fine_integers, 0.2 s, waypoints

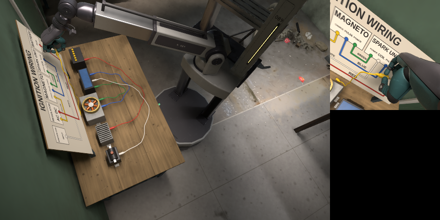R 636 -520 1185, 5 8 -100, 91 -41 1, 0, tips 18 38 103, 19 58 105, 7 33 70, -8 29 64, -17 31 56. Base. Camera 847 199 2019, -39 -18 -91, -66 74 14
63591,-52047,118457,-26026,-16773,-1308,0,1757,3785,10335,1950,5755,10459,664,3253,6964,-776,2867,6361,-1697,3131,5595,0,0,0

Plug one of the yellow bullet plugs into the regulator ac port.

64336,-51380,119957,-25952,-16801,-1285,0,1871,4731,9605,2084,4907,10006,662,3257,6988,-826,2816,6375,-1619,3062,5760,-57,-18,-2
